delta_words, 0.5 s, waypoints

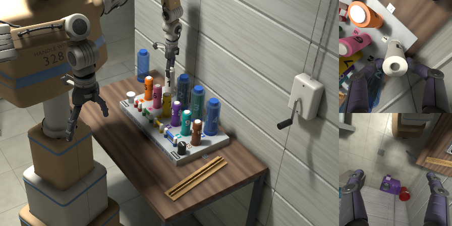R -202 905 1106, 0 100 0, 61 0 80, 126, tips 0 -74 146, 0 74 147. L 51 1242 1922, 0 100 1, 25 -1 97, 38, tips 0 27 145, 0 -28 146. Base. Camera 1410, 2 61 79, 100 -4 0

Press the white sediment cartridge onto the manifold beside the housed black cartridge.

R right 0 tipaway 0 L left 2 up 20 away 2 ccw 1 open 8t500505500i500495501 B500500500
